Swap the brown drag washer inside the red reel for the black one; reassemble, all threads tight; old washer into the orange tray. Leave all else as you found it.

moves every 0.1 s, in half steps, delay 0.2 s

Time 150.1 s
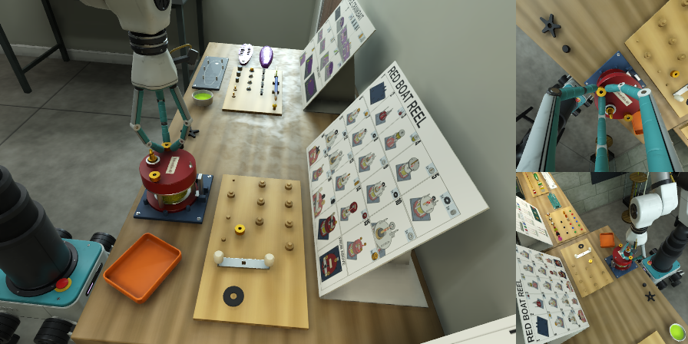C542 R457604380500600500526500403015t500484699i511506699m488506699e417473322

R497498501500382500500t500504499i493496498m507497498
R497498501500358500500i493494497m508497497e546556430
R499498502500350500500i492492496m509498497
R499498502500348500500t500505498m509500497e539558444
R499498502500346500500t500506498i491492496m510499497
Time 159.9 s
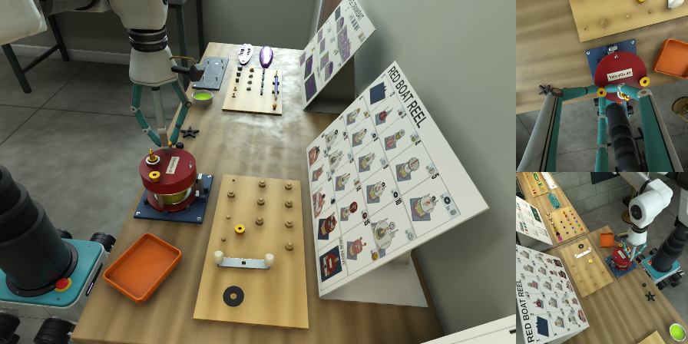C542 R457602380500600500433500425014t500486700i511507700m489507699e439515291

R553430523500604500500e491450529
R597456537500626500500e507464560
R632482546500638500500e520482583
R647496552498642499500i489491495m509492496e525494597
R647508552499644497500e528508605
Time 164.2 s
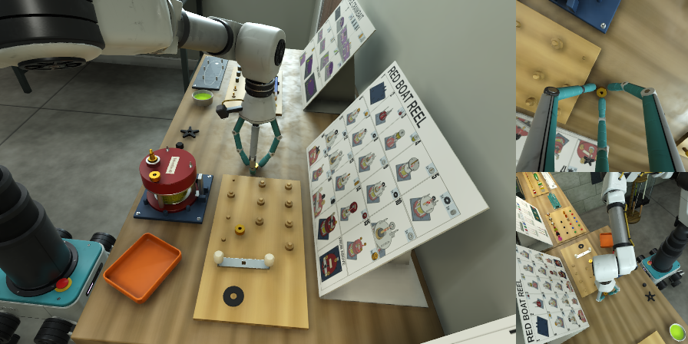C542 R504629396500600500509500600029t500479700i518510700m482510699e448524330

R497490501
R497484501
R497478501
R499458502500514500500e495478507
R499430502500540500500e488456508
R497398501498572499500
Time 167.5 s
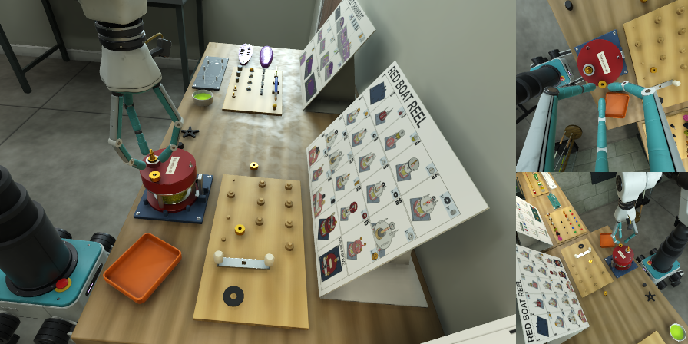C542 R456593357500600500558500418029t500479700i518510700m482510699e413480287

R499518502500588500500e490472537
R499518502499576497500e490474537
R499528504499550497500e501488530
R499540504e516504521
R497542501e518510513
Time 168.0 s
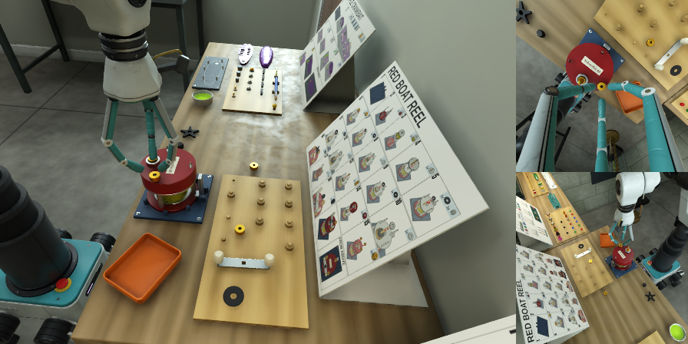C542 R456598357500600500505500400029t500479700i518510700m482510699e412475294

R499532502e516510508
R497518501500500500500e509508504
R499508502
hold
hold
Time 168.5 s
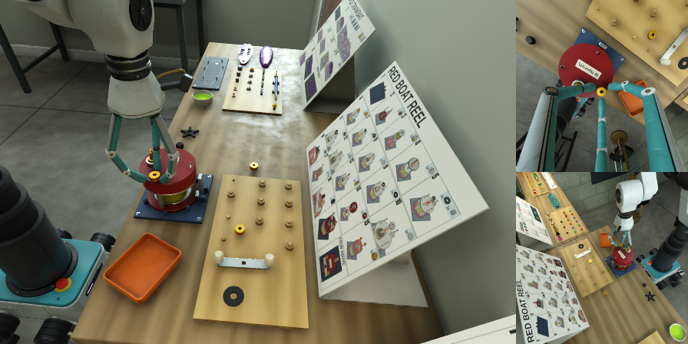C542 R456604357500600500501500400029t500479700i518510700m482510699e415476297

hold
Rt500503500i497498500m502499500
Rt500505500i495497500m504498500
Rt500505500i495497500m504498500
Rt500505500i495497500m504498500
Rt500501500i495497500m504498500
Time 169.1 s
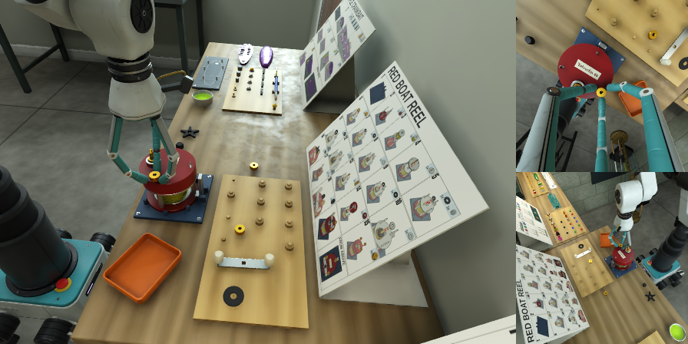C542 R456605357500600500502500400020t500483700i513508700m485509699e415477297

R497498501i494497499m504498500
Rt500504499i496498498m502499499
Rt500509497i491495496m507496497
Rt500514495i485492493m513492494
Rt500514495i483490493m515491494
R497498501500492500500
R497498501500450500500
R497498501500404500500e519538456
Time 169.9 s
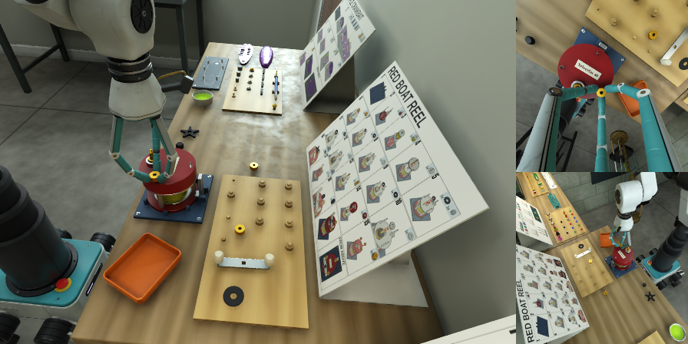C542 R456605357500600500502500400014t500485699i511506700m488507699e415477297

R497498501500366500500t500509497i489492495m510496496
R497498501500352500500e523554447
R497498501500348500500t500510497i488491495m512497496
R497498501500348500500t500511497i486490494m513495496e519552456
R497498501500346500500t500512496i484489493m514494495
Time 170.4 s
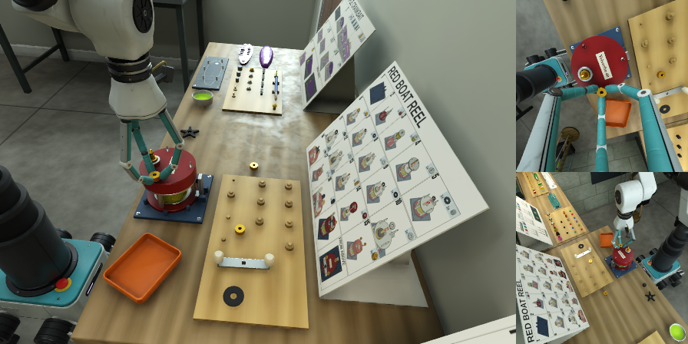C542 R456605358500600500577500437014t500486699i511507700m488506699e419486288

R497498501500346500500i483488493m515493495e517548466
R497498501498346499500t500512496i484488493
R497498501498346499500e514542473
R497498501498346499500m515494494
R498498499500346500500e511540476
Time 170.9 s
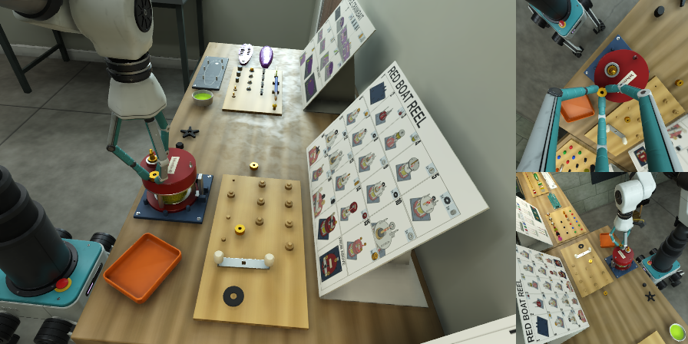C542 R456605358500600500591500541014t500487699i511507700m488507699e422495280

R498498499499348502500
R497498501500348500500t500509497i487488494m513495495
R499498502498346499500t500510497i485487493m515493494e511538483
R497498501498346499500i484487493m516492494
R497498501498346499500e509532488
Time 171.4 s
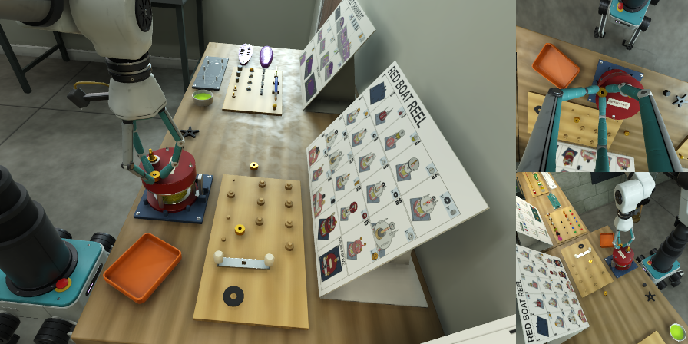C542 R456605358500600500504500600014t500487699i511507700m488508699e425504276

R497498501500346500500
R497498501500346500500e505528487
R497498501500346500500i483488493m516493494
R497498501498346499500e505524491
R499498502498346499500
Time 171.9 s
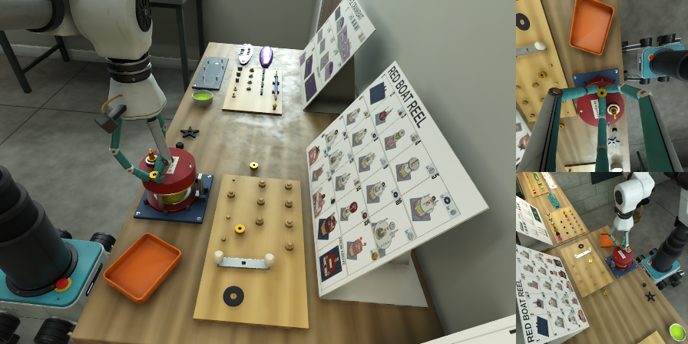C542 R456604357500600500418500558014t500487699i511506700m488508699e426509274

R499498502498346499500e505526491
R499498502500354500500
R497498501500396500500
R497498501500444500500
hold
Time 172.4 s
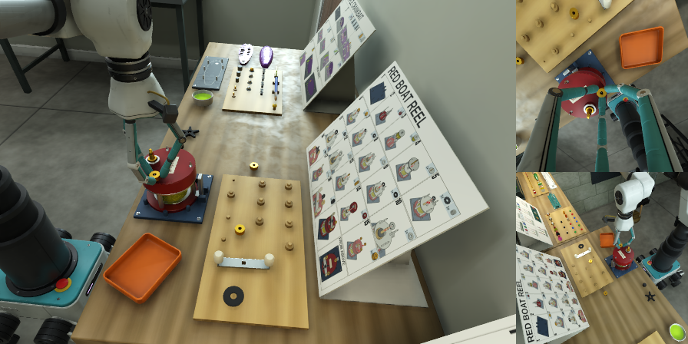C542 R456604357500600500414500449014t500486699i511505700m488508699e428515272

Rt500512496i483491493m516492493
hold
hold
R497498501500506500500t500506498i491496497m508495497
R497498501500518500500t500500501i499500500m500500501
R497490501500558500500t500499500i501500500m499501500e494486500
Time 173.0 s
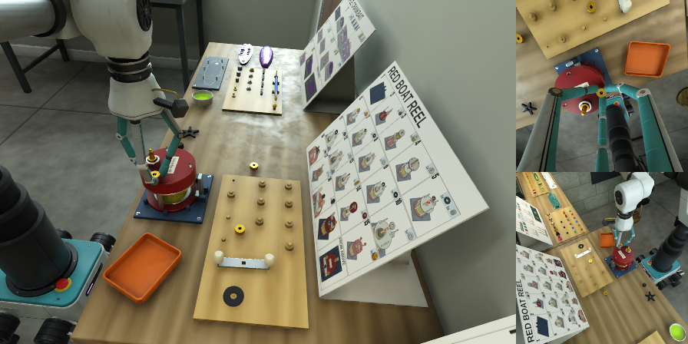C542 R456604357500600500419500442014t500486699i511505700m489508699e428516272

R499484504500602500500t500499500i501501500m499501500e492472505
R499482504500634500500t500498499i502502499m498501499e489464506
R499482504500646500500t500498500i502502500m498501500e489466506
R497490501500650500500t500498500i503502500m498501500e490472505
R497494501500652500500i503503500m498500500e490470509
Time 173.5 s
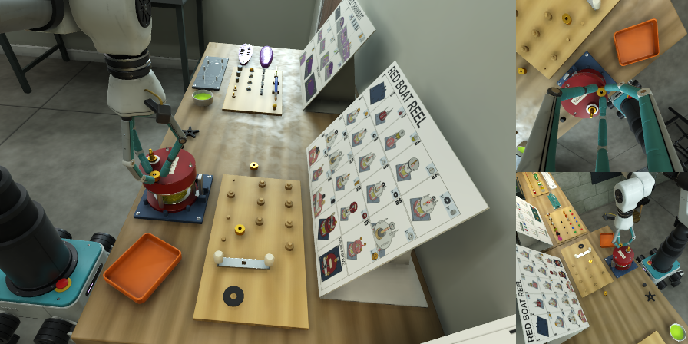C542 R456603357500600500401500485018t500484699i513506700m487509699e427512273

R499498502500652500500t500499500
R499496504500652500500t500499500
R499498504500652500500e491470512
R497498501500652500500
R497498501500652500500m499500501e488464515
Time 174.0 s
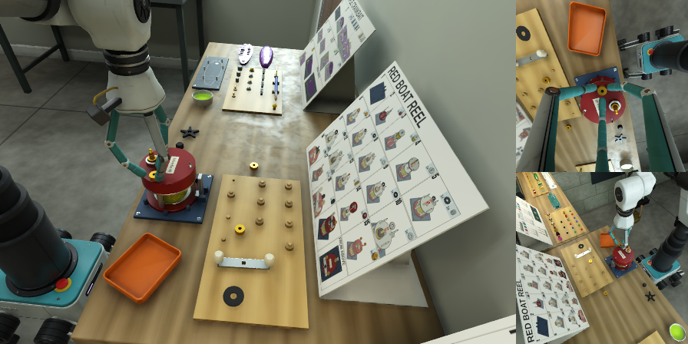C542 R456602357500600500450500587025t500481700i517509699m484510699e424504275

R497498501500652500500
R499498504500652500500e487462518
R499496504500652500500
R499496502500652500500e485460522
R497496501500652500500
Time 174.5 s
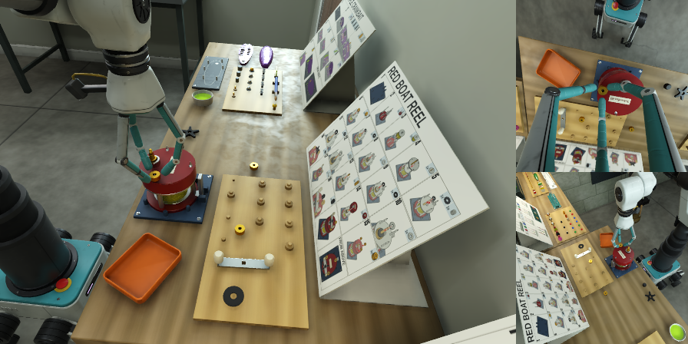C542 R456602357500600500545500589026t500481700i517509699m483510700e423498278

R497498501500652500500e484458526
R497498501500652500500
R499498502500652500500e480452535
R499498504500652500500
R499498504501652498500e481458533
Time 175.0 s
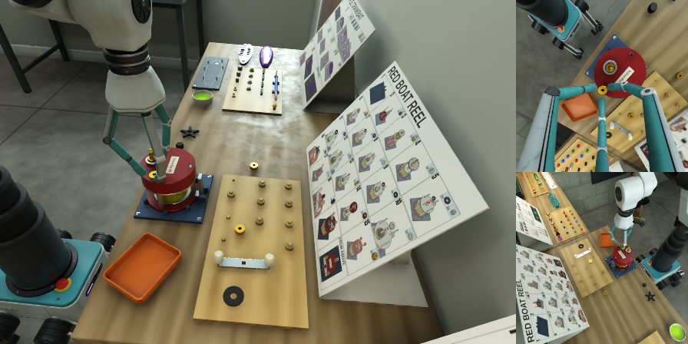C542 R456602357500600500600500501026t500481700i517509699m483510700e419489284

R499498504501652498500e487474523
R497500501500652500500
R498504499500644500500
R499510502500604500500
R499514502498558499500
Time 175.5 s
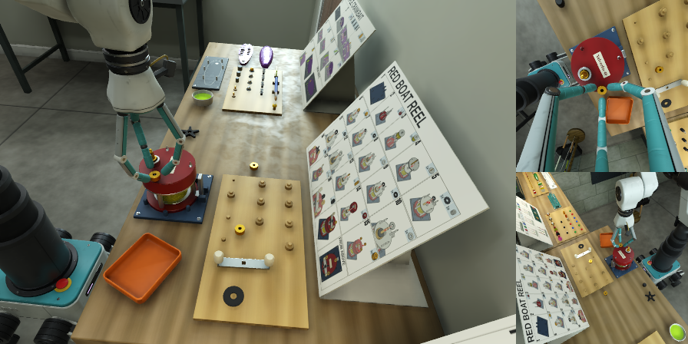C542 R456602357500600500536500407026t500481700i517509699m483510700e415479293

R497512501
hold
hold
hold
hold
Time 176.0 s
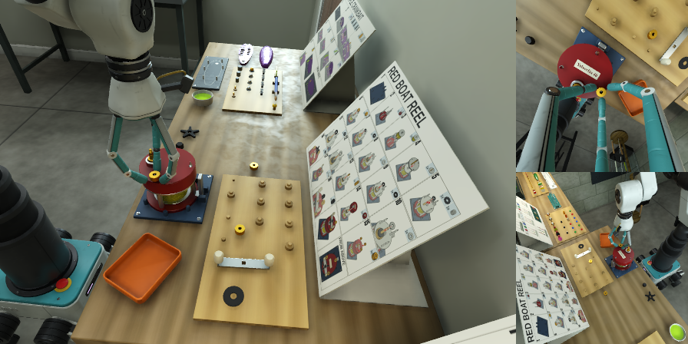C542 R456604357500600500501500400026t500481700i517509699m483510700e415477296

Rt500503500i497499500m503498500
Rt500505500i495498500m505497500
Rt500505500m505497500
Rt500500499i496498500m505497500
Rt500499500i496497500m505497500
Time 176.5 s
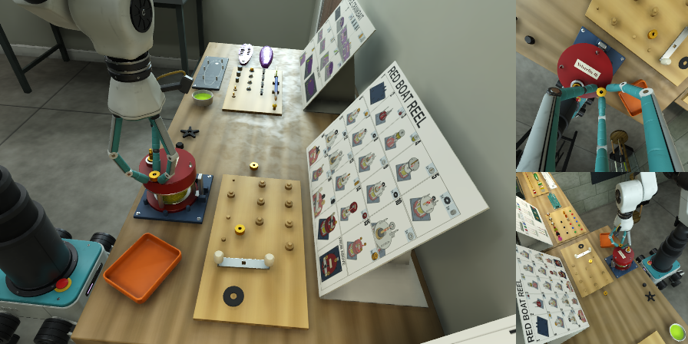C542 R456604357500600500501500400018t500484700i513508700m487507700e415477296

Rt500504499i497498499m504498498
Rt500509498i493496497m508496496
R499498504t500511497i490495496m511494495
R499498502500492500500i490494496
R499498502500450500500e509518478
R499498502500402500500
R499498502500366500500e522548448
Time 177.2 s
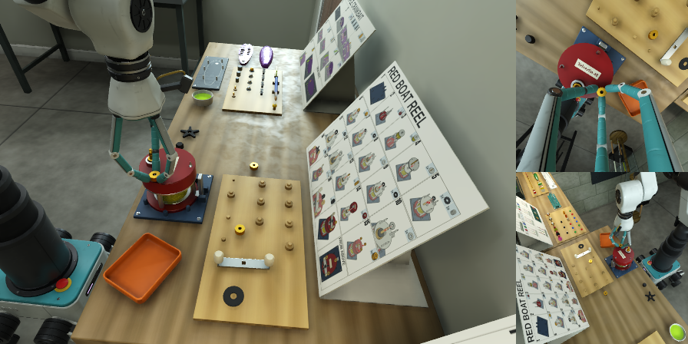C542 R456604357500600500504500400014t500485699i512507700m489506700e415477296

R499498502500352500500
R497498501500348500500e520554452
R497498501500348500500
R497498501500346500500e517550461
R497498501500346500500
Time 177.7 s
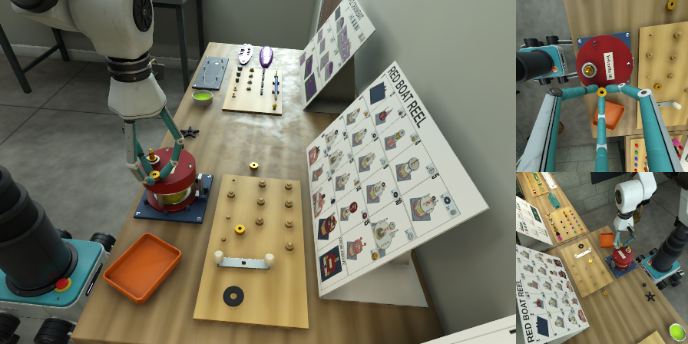C542 R456604357500600500589500455014t500486699i511508700m488506700e420488285

R497498501500346500500i491492496m511495496e516546470
R497498501500348500500
R497498501498348499500e512540475
R497498501498346499500
R497498503498346499500e512538481
